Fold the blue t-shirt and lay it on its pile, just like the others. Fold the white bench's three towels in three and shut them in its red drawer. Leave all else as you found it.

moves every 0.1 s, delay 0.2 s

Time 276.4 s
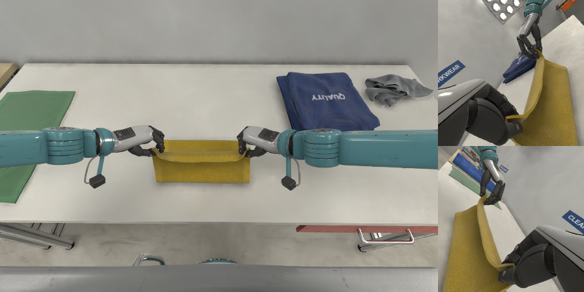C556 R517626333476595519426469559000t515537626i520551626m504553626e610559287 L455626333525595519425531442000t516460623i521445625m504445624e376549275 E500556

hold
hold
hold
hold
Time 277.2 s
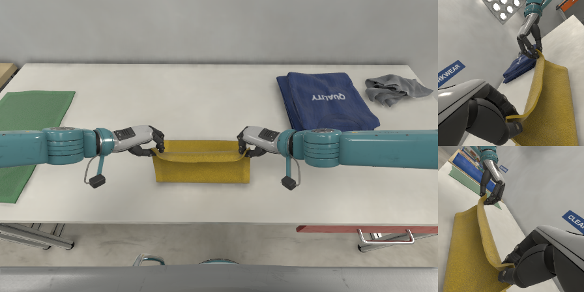C556 R517626333476595520426469559000t515537626i520551626m504553626e610559287 L455626333525595519425531442000t516460623i521445625m504445624e376549276 E500556

Le499504497
Le499506496
hold
Le499507495
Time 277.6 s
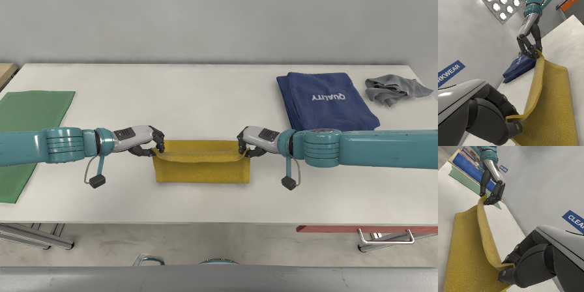C556 R517626333476595520426469559000t515537626i520551626m504553626e610559287 L455626333525595519425531442000t516460623i521445625m504445624e375550275 E500556

Le498509493
Le498509493
Le499510493
Le499511492
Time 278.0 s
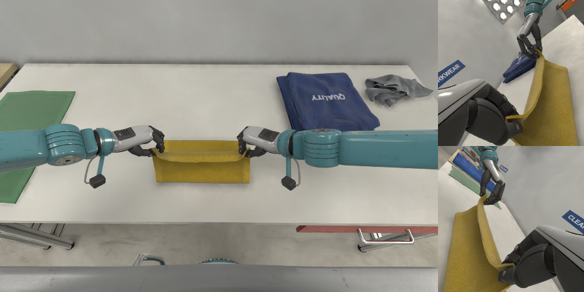C556 R517626333476595520426469559000t515537626i520551626m504553626e610559287 L455626333525595519425531442000t516460623i521445625m504445624e375553272 E500556

Le499512492
Le500514491
Le500515490
Le501516490
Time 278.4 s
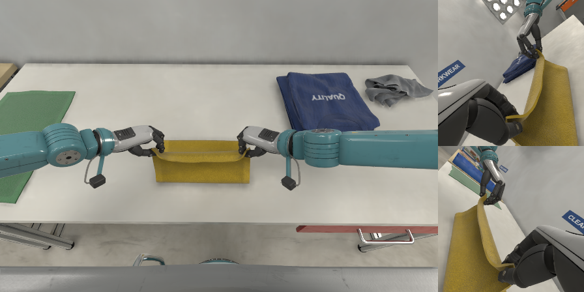C556 R517626333476595520426469559000t515537626i520551626m504553626e610559287 L455626333525595519425531442000t516460623i521445625m504445624e374557269 E500556

Le502517489
Le503518489
Le503514492
R500500501498500499500 L500500501499500501500
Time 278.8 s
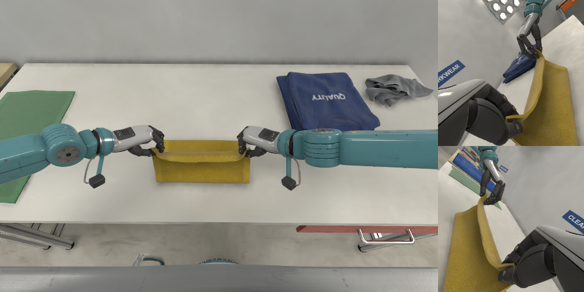C556 R517625333476595520426469559000t515537626i520551626m504553626e610559287 L455626333525595519425531442000t516460623i521445625m504445624e375564265 E500556

R500500502497500498500 L500499503497500502500
R500500503497500497500 L500500503497500502500
R500501503496500497500 L501501503496500503500t501488496
R499500504495500497500 L501501504496500503500
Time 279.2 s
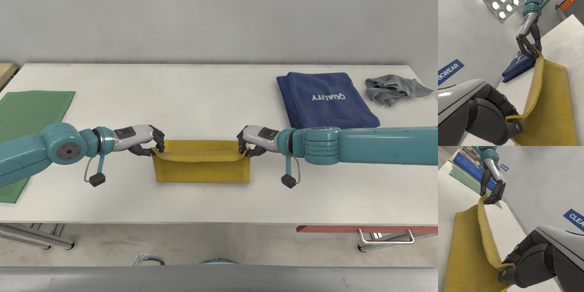C556 R517626333477596518425471560000t515537626i520551626m504553626e609558289 L455626334524596517424529442000t516460623i521445625m504445624e376568264 E500556

R499501505495500497500 L501501505495499504500
R499502505494500496500 L500502505494499504500i499509497m500502500
R500503506493501495500 L501502507493500505500
R500503508492501495500 L501503508492500506500t501488495m500503499
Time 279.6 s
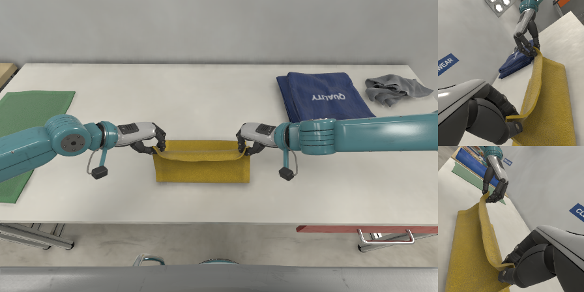C556 R517626334481598511424478561000t515537626i520551626m504553626e606553293 L455626335519598511423522440000t516460623i521445625m504445624e377568267 E500556

R499505509491500494500 L501504509491500506500t501487495i500510496
R499506510491500494500 L501506510491500506500
R500507511490500493500e467471519 L501507511491500506500
R500508510490500493500e461471518 L501507511491500506500
